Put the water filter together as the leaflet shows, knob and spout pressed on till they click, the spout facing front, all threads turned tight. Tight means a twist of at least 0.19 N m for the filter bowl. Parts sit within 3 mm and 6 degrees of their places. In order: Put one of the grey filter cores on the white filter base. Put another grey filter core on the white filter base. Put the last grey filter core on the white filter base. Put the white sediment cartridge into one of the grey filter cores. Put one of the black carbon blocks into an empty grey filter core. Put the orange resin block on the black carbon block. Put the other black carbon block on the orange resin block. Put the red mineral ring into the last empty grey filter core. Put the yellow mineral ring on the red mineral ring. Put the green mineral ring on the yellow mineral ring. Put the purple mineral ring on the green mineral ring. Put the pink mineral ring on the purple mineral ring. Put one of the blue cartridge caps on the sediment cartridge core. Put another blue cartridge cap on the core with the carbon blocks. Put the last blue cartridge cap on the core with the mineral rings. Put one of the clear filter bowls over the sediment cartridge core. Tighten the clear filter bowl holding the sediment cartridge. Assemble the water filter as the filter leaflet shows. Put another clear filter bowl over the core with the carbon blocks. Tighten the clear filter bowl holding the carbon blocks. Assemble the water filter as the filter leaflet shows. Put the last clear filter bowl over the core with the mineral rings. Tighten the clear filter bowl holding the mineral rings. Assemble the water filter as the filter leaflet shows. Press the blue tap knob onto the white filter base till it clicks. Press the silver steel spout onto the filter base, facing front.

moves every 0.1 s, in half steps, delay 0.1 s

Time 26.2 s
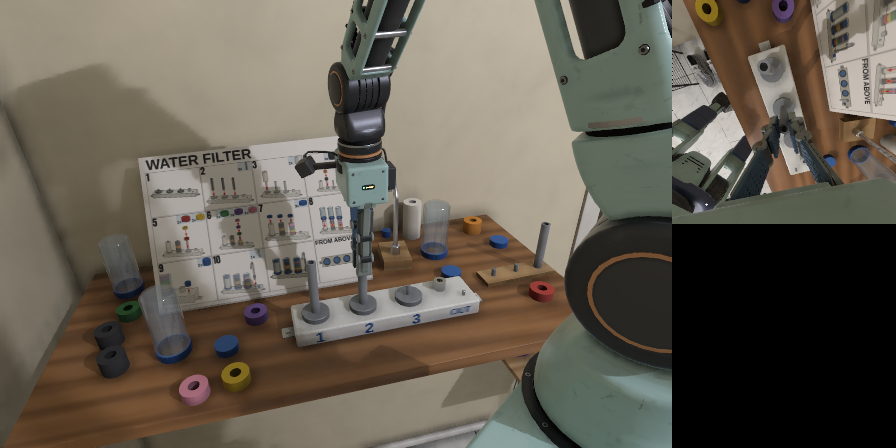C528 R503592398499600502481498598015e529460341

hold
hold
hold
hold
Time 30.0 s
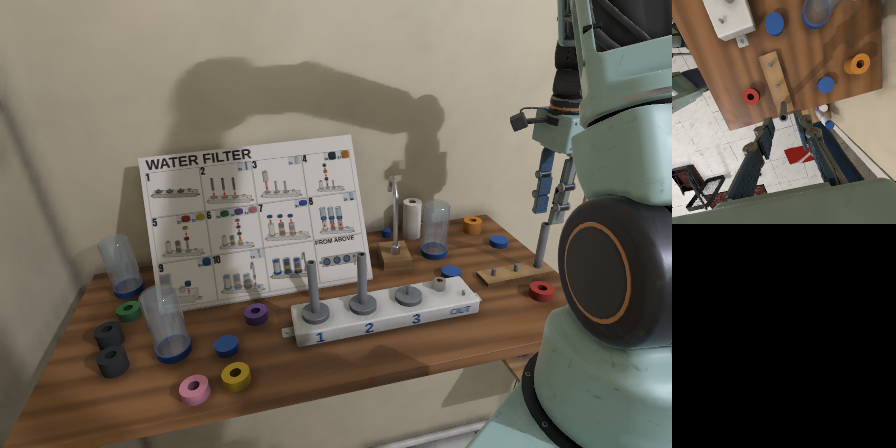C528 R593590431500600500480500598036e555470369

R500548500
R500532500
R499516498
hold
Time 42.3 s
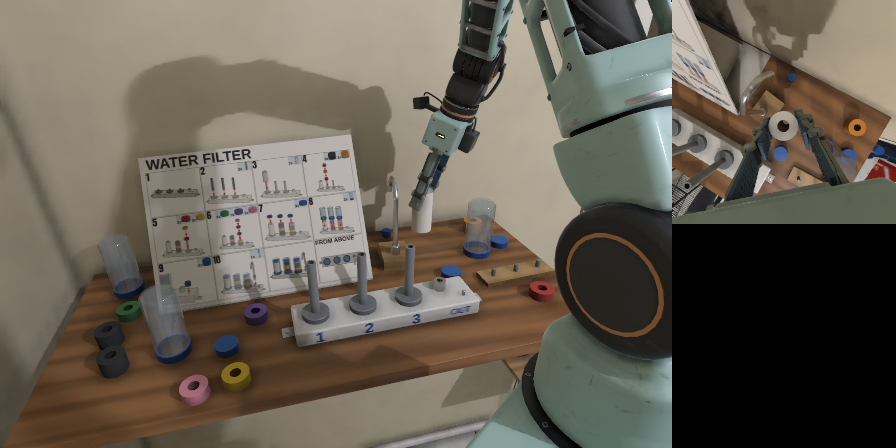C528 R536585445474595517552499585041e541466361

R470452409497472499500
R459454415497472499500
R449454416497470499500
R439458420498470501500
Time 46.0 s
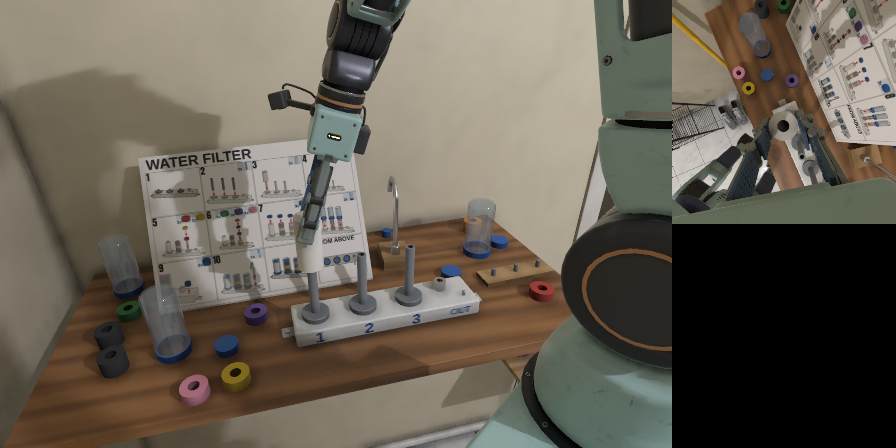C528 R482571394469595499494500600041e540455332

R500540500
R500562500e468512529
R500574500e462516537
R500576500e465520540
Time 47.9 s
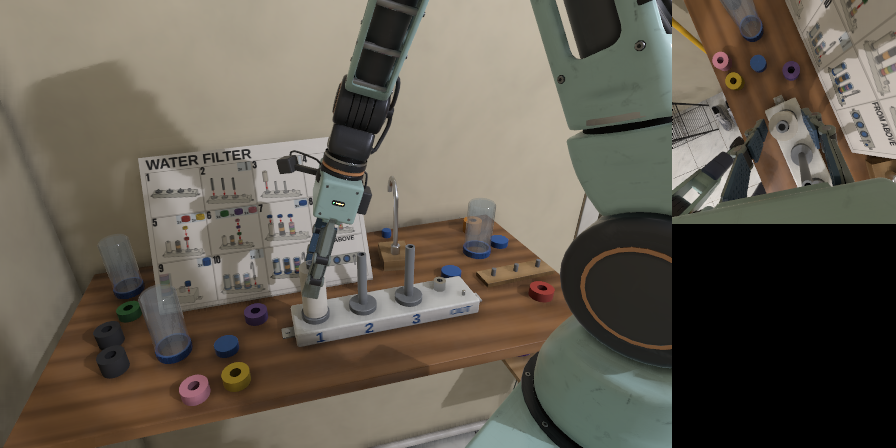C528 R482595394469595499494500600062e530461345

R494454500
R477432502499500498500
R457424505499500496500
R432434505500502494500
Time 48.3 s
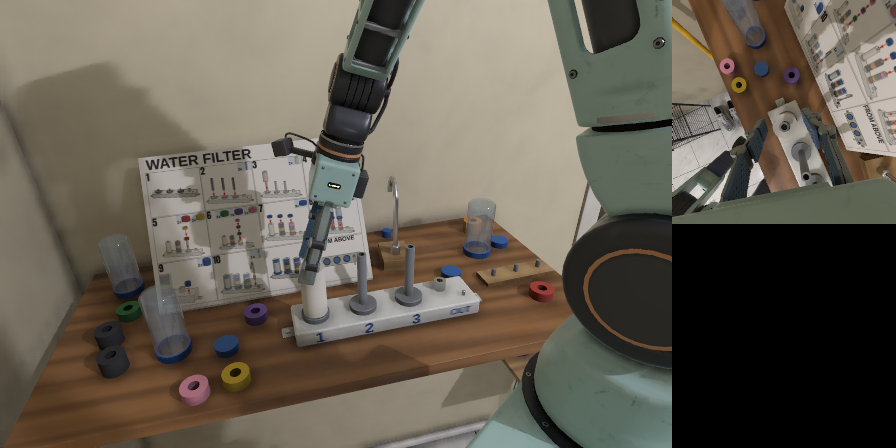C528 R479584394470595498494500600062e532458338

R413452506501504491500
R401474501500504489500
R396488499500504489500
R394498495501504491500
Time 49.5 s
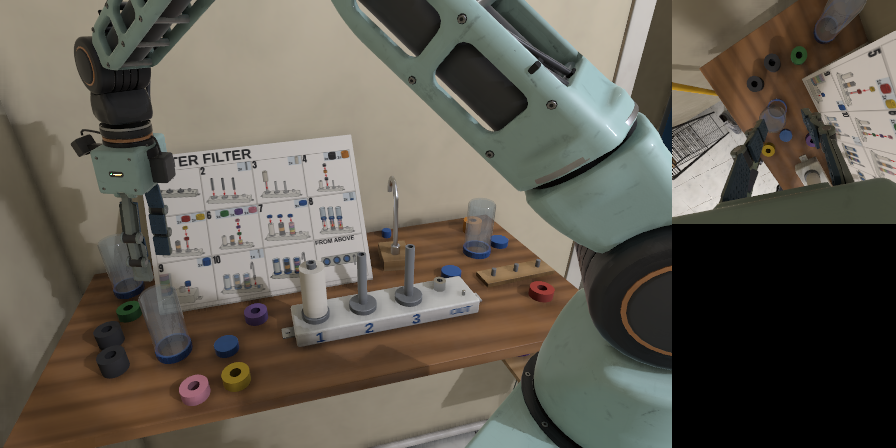C528 R416583388494600500503500600062e487487340

R426558459500504494500
R445566454500502494500
R464570453501502496500
R481556464
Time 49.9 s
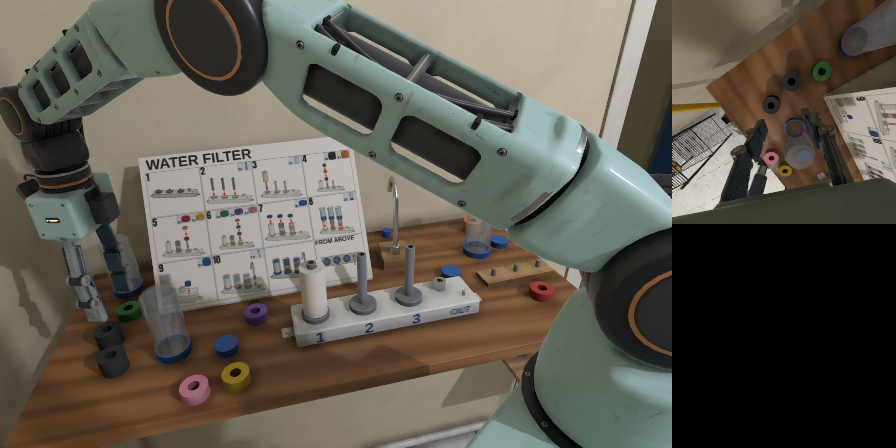C528 R403594380500600500506500600062e478501340

R494538479
R500518489
hold
hold
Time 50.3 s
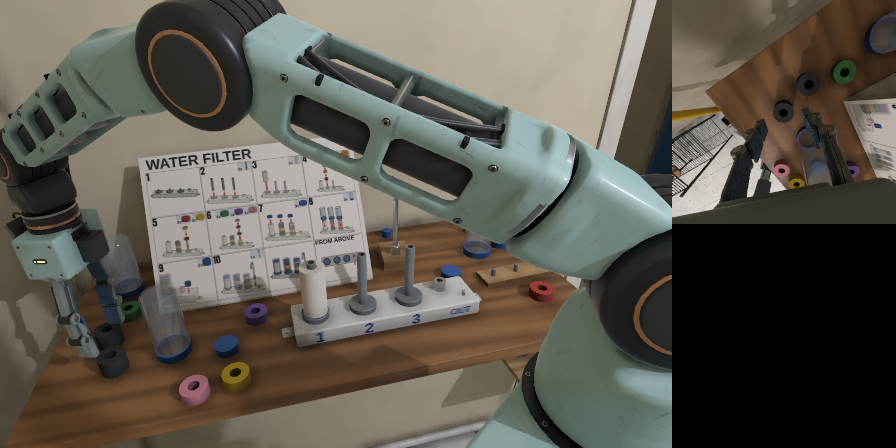C528 R401603374500600500506500600062e475505337

hold
hold
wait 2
R500520500
R500542500
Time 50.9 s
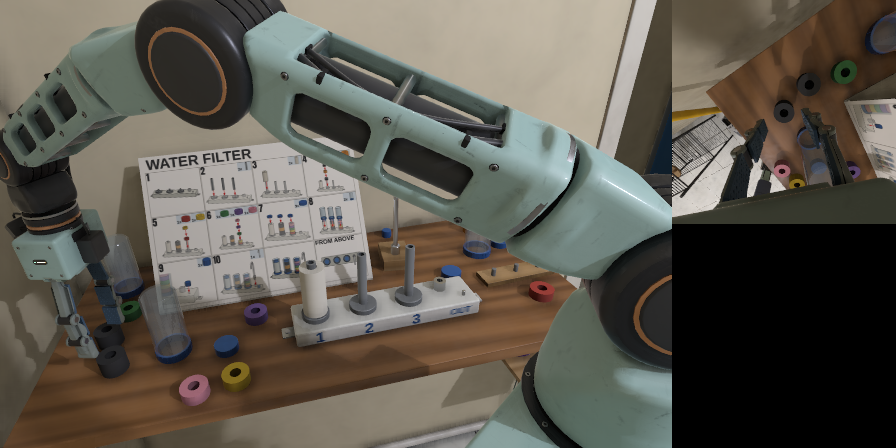C528 R401603374500600500506500600062e475505337

R501556502
R499552503
R500540500
R499528498
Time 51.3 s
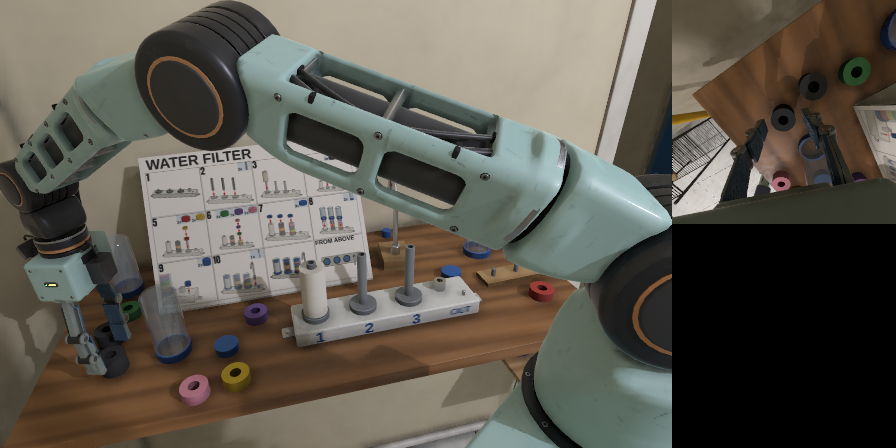C528 R401615374500600500506500600062e473511339

R499514498
hold
R500500500
hold
R500500500500502500472
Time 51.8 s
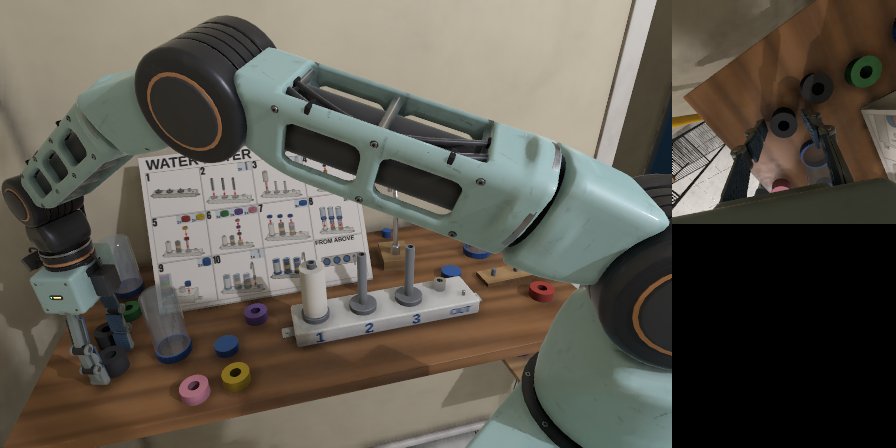C528 R401617374500600500506500600062e473512339

hold
hold
hold
hold
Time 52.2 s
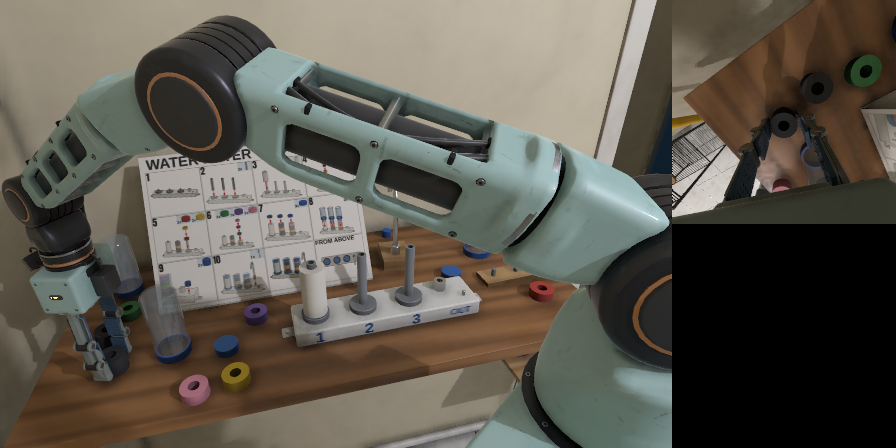C528 R401617374500600500507500600041e473511339

hold
hold
R500500500500500500490
hold
hold
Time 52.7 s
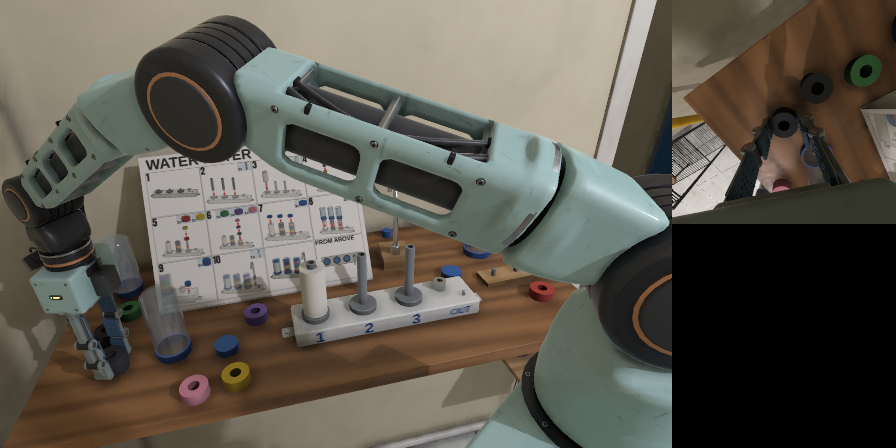C528 R401617374500600500507500600041e473511339

hold
hold
R500476500
R501448502
R505416502500498500500
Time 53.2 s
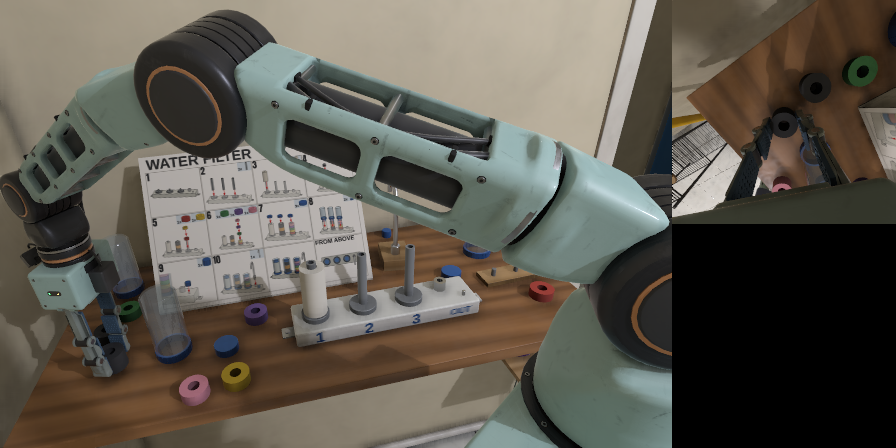C528 R401612374500600500507500600041e474508338

R511400502
R523392505499498498500e528442488
R535396509499496498500
R549406512
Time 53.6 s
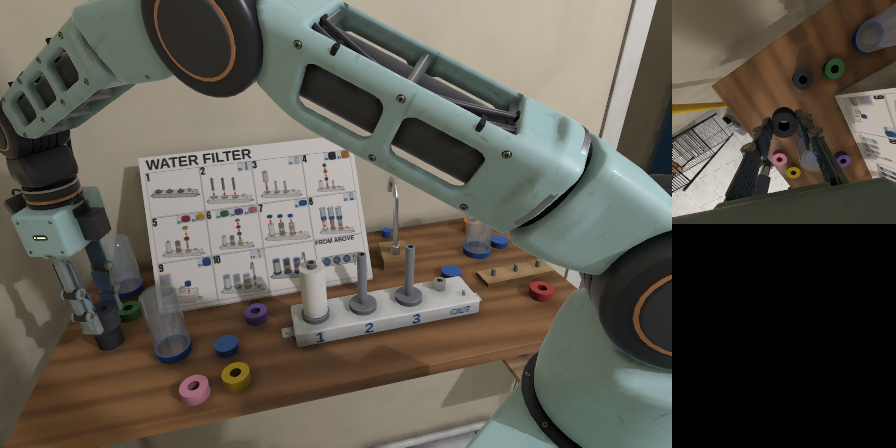C528 R405589375499600500505500600041e480495336

R562412518499498498500
R578426521499496498500
R589440523499496498500
R596456525499496498500
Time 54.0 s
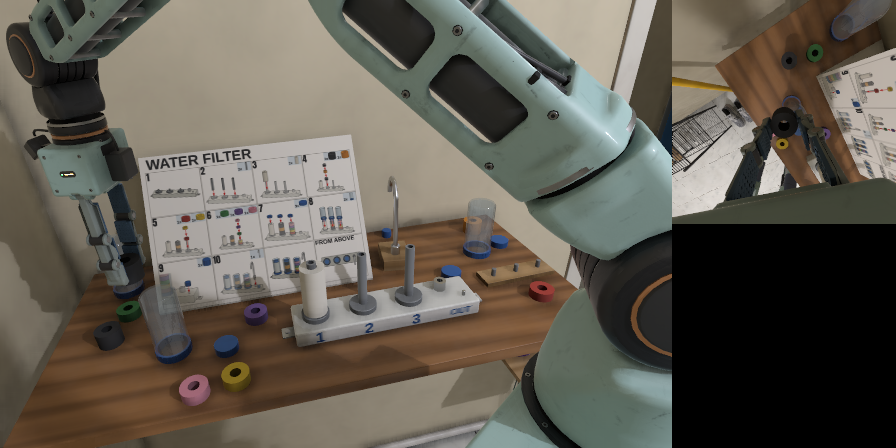C528 R421573380499600500502500600041e493478335

R601468528499496498500
R606482528499496498500
R608490529499496498500
R606496528499496498500
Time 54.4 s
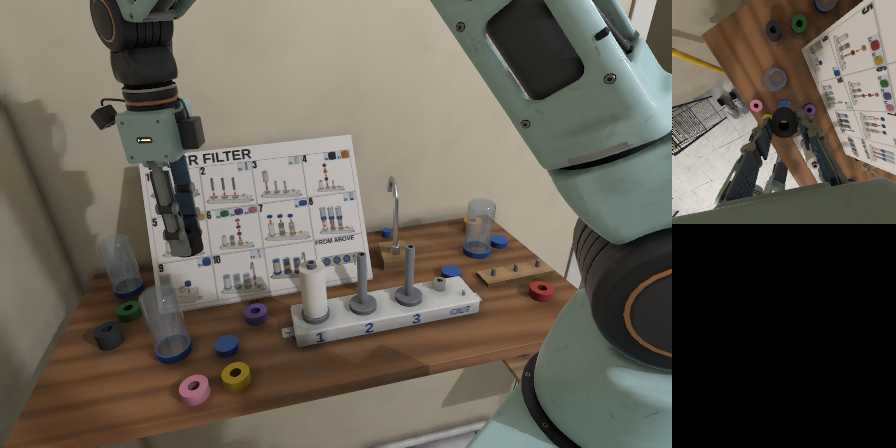C528 R441568385499600500500500600041e505469334

R606502528499496498500e553468494
R607508527499496498500
R606512528501496497500
R606518530501496497500
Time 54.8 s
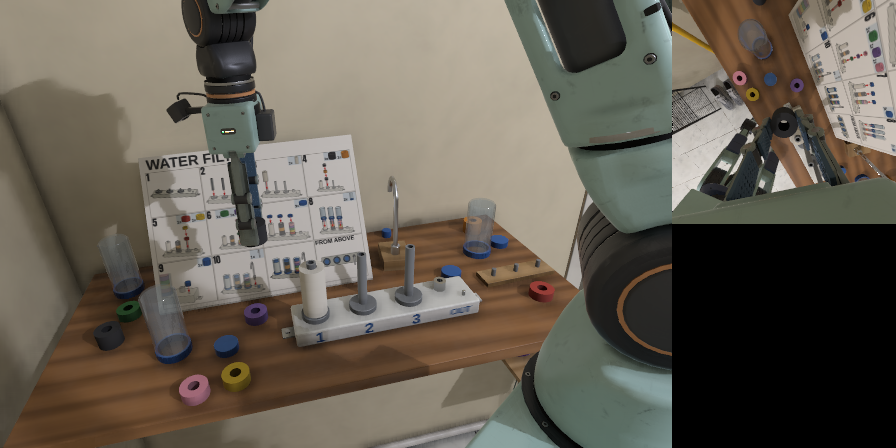C528 R467570392499600500496500600041e520460333

R605524526499496498500
R600530526
R592532525
R568528518
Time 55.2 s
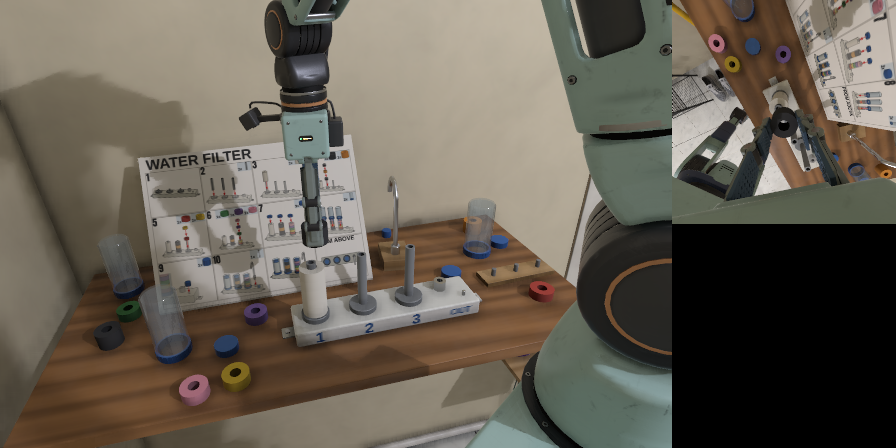C528 R489576397500600499494501600041e528458335

R545520512502498499500
R521508505
hold
hold
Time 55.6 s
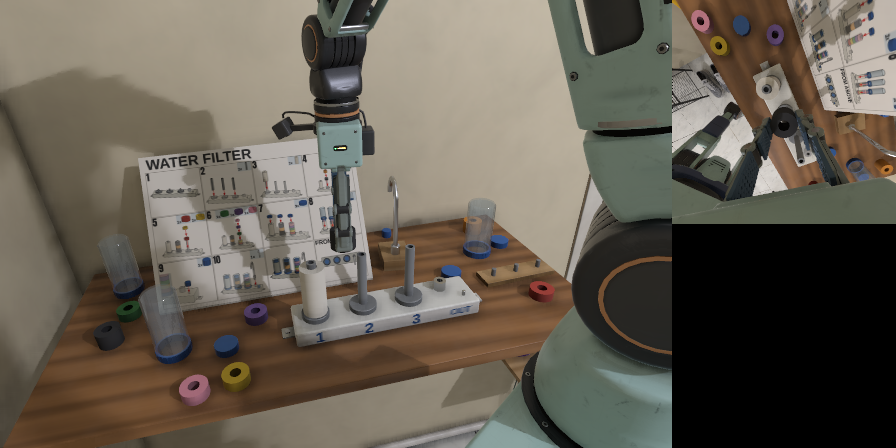C528 R495578399500600500493500600041e530458336

R498500501
hold
hold
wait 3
R523504498
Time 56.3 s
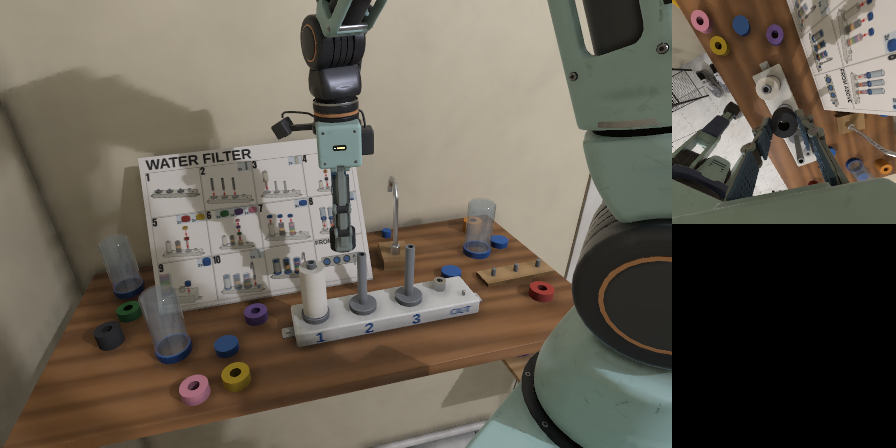C528 R495578399500600500493500600041e530458336

R543508495
R539508497
R523508498
R506512500
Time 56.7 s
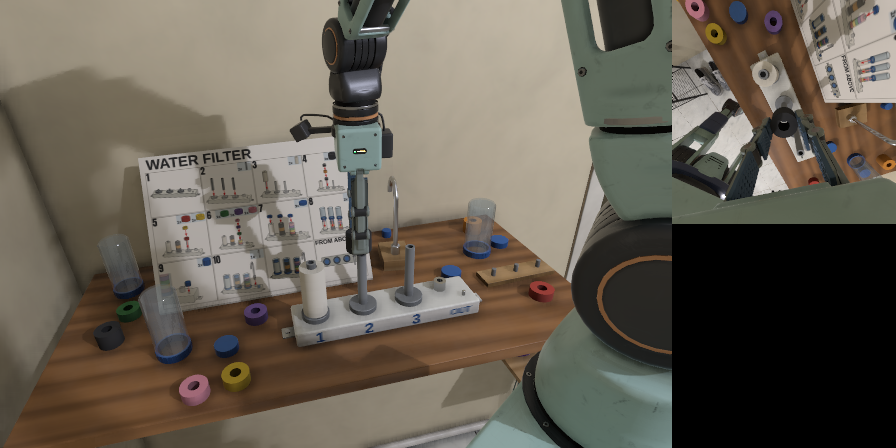C528 R502580398500600500493500600041e533457335

R502516499499500498500
R500516500
R500514500
hold
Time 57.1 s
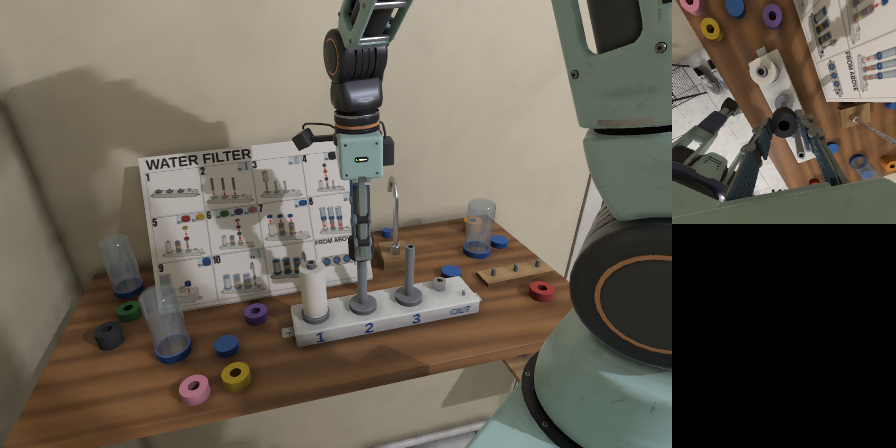C528 R503583398500600500493500600041e531458337

hold
hold
R500518500
R500542500
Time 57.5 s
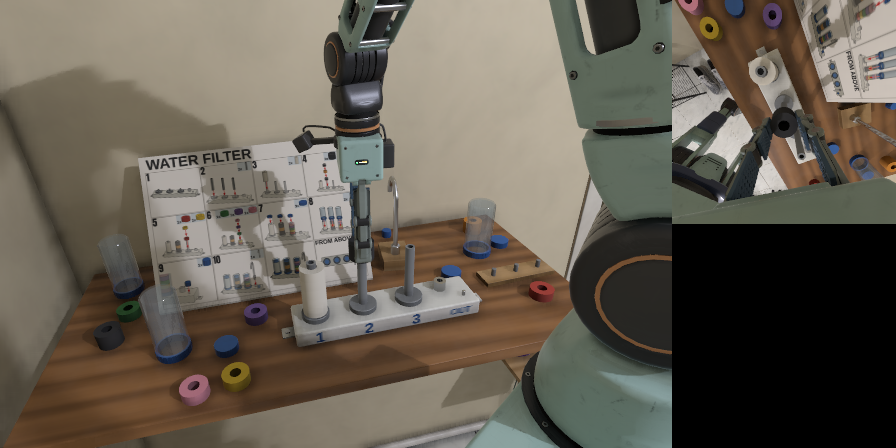C528 R503585398500600500493500600041e530458337

R500564500
R500574500
R500574500e460528538
R500566500e465528534
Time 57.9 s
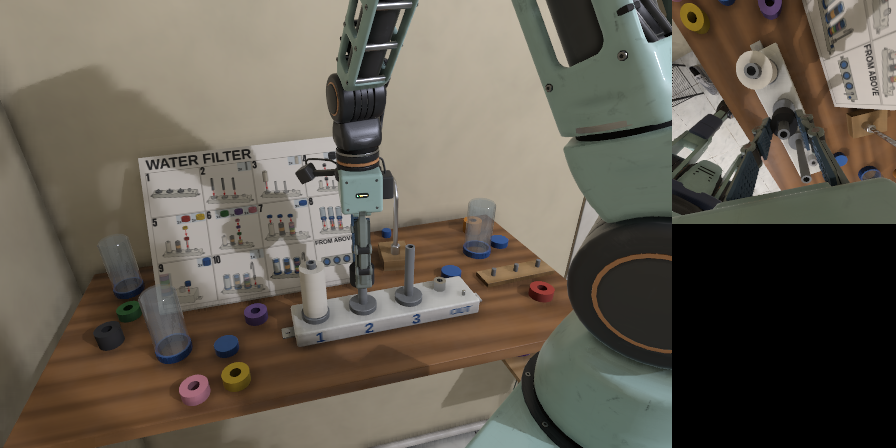C528 R503600398501600499494501600041e522463345

R499546498e479520524
R500528500e489512517
Re496506508
R500504500
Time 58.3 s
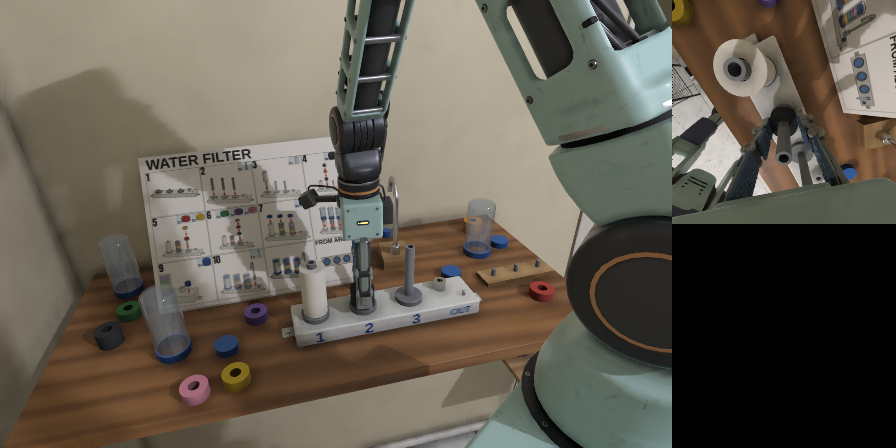C528 R503607398500600500493500600041e519466349

hold
hold
R500502500500500500521
hold
hold
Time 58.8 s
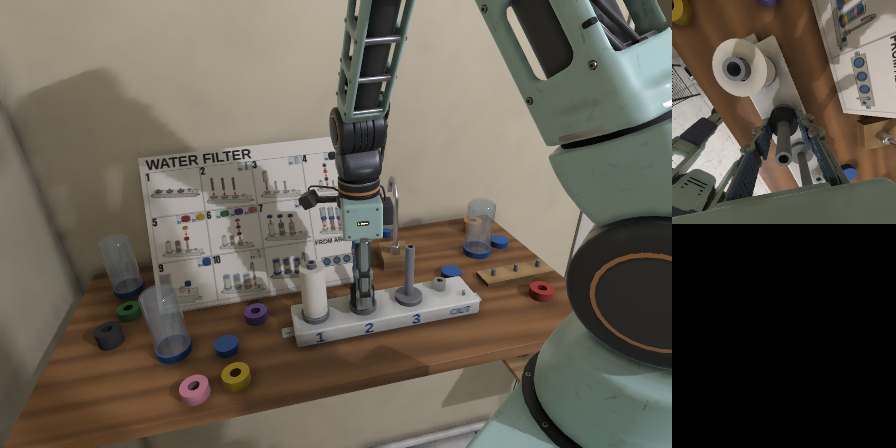C528 R503607398500600500493500600045e519466349

hold
hold
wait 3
R500476500
R500450500
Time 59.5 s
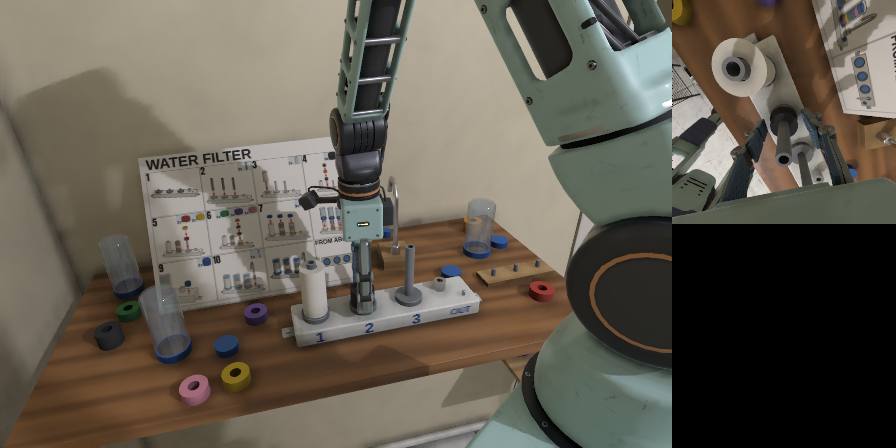C528 R503607398500600500493500600062e519466349

R503424501
R503408503
R506396506
R510396509498498501500
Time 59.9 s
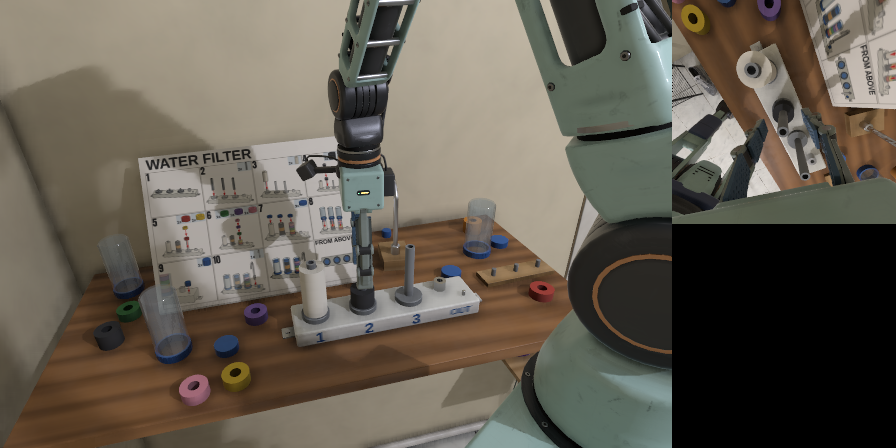C528 R503592399500600500493500600062e527460341

R514394516
R518398521499498498500
R525402527499498498500
R532406537497498499500
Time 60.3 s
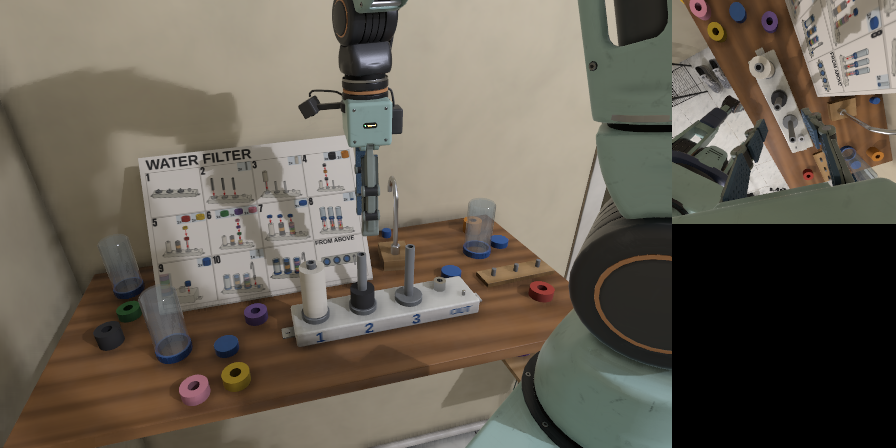C528 R506569402500600500492500600062e537455332

R543416548497498499500
R550428557499496498500
R559442564
R565458570500498500500
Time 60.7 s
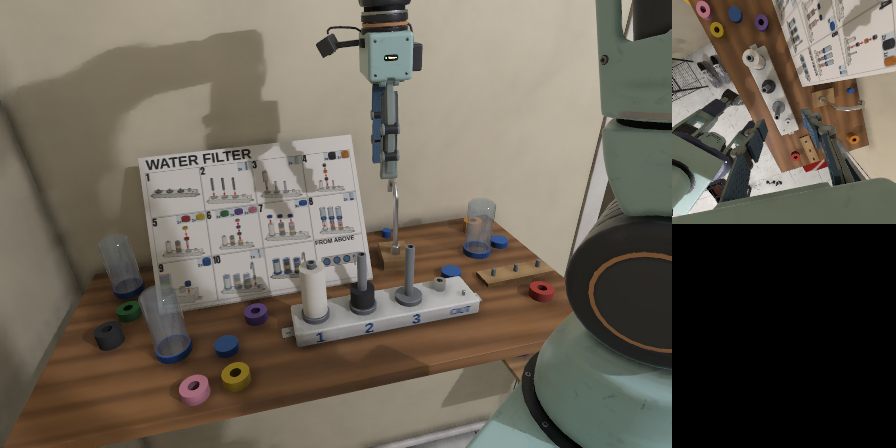C528 R516549413500600500490500599062e541455334

R570476577500498500500
R571490581500496500500e477522559
R569504581
R569514580502498499500
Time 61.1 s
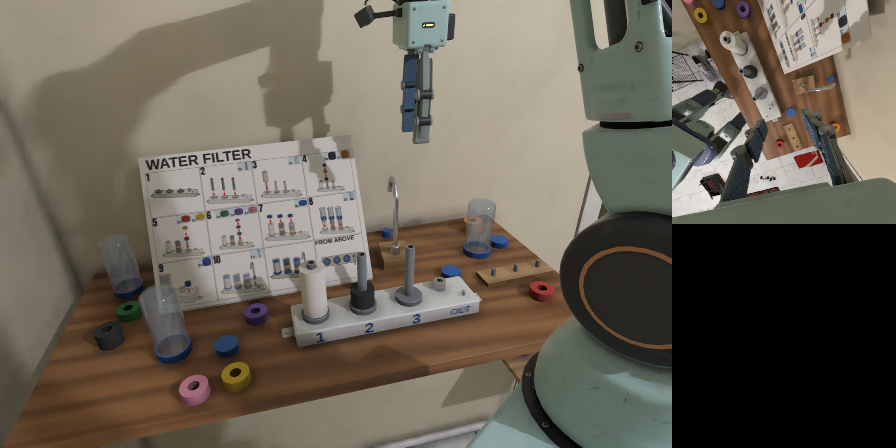C528 R531544430500600499488501599062e537459346

R570524577502498499500
R569532575502496499500
R567542574
R564550573502498499500
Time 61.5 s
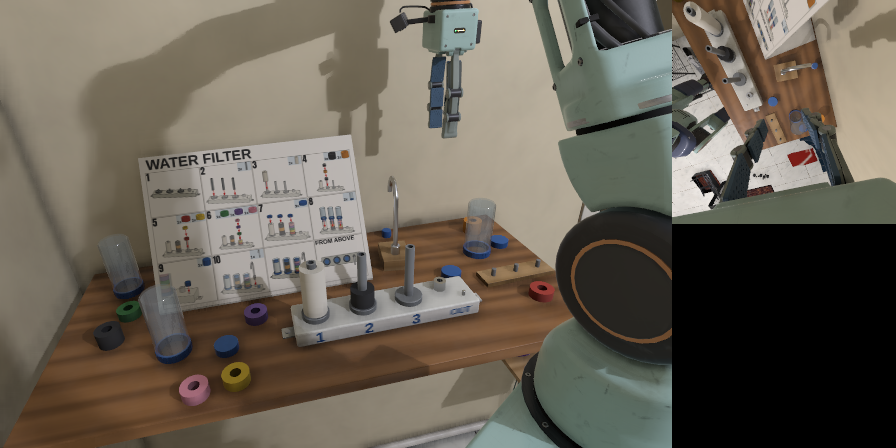C528 R546550447500600499485501599062e538468363

R560556568502498499500
R557562565502496499500
R554570561
R551576558502498499500
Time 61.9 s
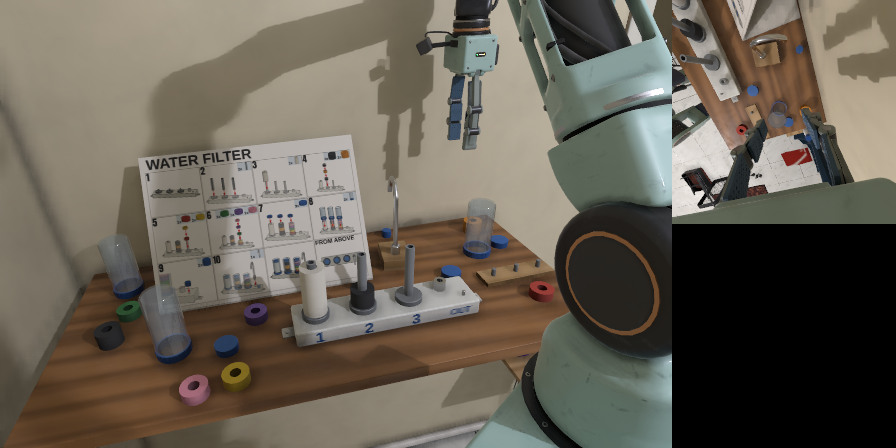C528 R559562461500600498483502599062e543480379

R543582550e517558553
R536586542504498499500e514556546
R529590534e516552539
R523588528502498499500e514550533
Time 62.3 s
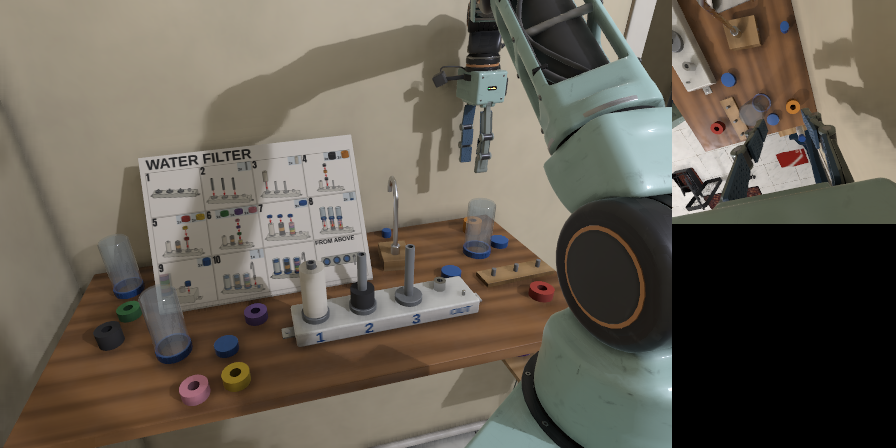C528 R568578470500600498482502598062e546490388

R516586520e510546528
R508582512e506538521
R505564507e501528515
R503544503e499518509
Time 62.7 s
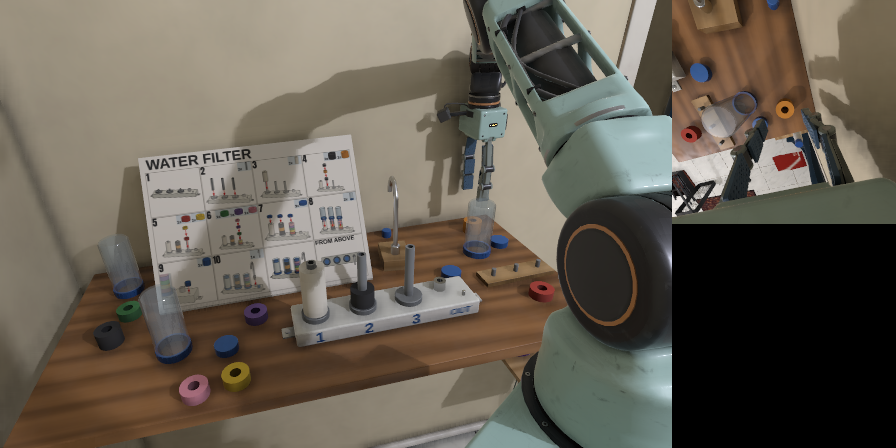C528 R572597475500600498481502598062e549501395

R501522502
hold
hold
R499500498
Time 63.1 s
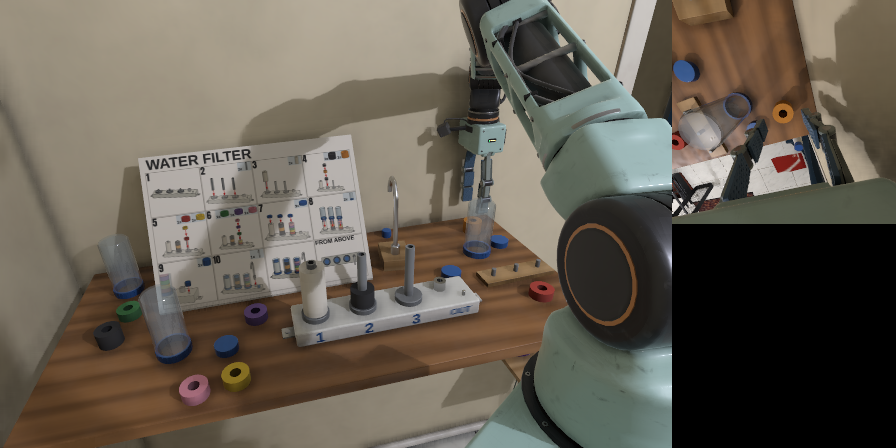C528 R572603475501600499481501598062e549504396

hold
hold
hold
R501520497501498502500
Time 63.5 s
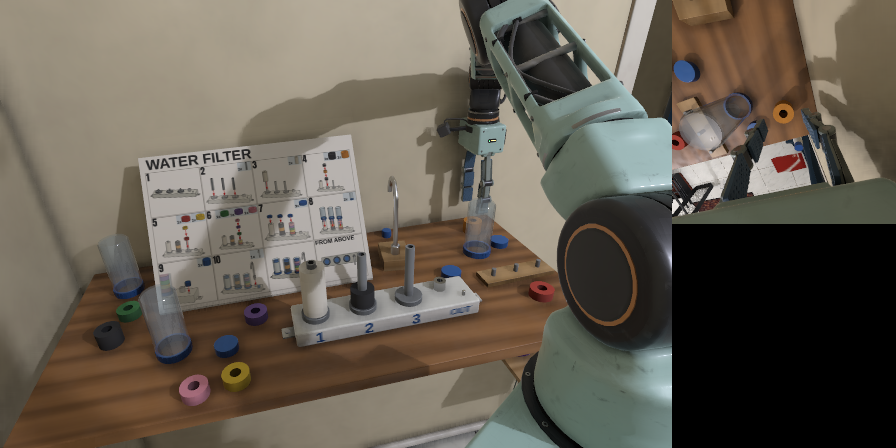C528 R572603475501600499481501598062e549504396

R501542497503498501500
R502556499
R500554500
R502542499
